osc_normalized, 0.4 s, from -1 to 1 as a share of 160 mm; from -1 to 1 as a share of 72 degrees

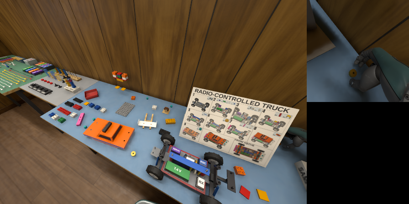R 543 -616 852, 4 1 -100, 99 15 4, 41, tips 15 19 125, 24 75 126, 7 75 125, -10 41 66, -21 39 60. Base. Camera 134 11 1392, 72 16 -67, 21 -98 0

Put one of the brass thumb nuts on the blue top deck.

[0.000, -0.002, -0.102, 0.001, 0.001, -0.007, 0.15, 0.000, 0.000, 0.000, 0.000, 0.000, 0.000, 0.000, 0.000, 0.000, 0.000, 0.000, 0.000, 0.000, 0.000, 0.000, 0.000, 0.000, 0.000]
